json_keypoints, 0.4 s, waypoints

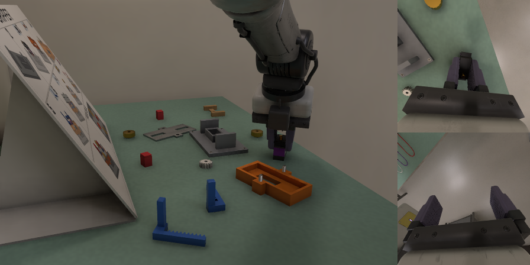R 446 68 321, -4 14 -99, 88 -46 -10, 94. L 554 307 37, 27 -22 -94, -63 -78 0, 19. Base. Camera 27 653 264, 89 -31 -33, -33 -94 1
{"right": {"points": [450.1, 51.8, 439.9, 395.5, 94.7, 326.6, 495.8, 41.7, 315.5]}, "left": {"points": [521.9, 332.9, 149.3, 541.8, 291.5, 36.7, 566.6, 322.0, 36.7]}, "base": [0.0, 0.0, 0.000]}

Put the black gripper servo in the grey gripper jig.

{"left": {"points": [538.3, 329.4, 184.7, 568.3, 304.4, 70.8, 579.0, 321.3, 71.6]}}
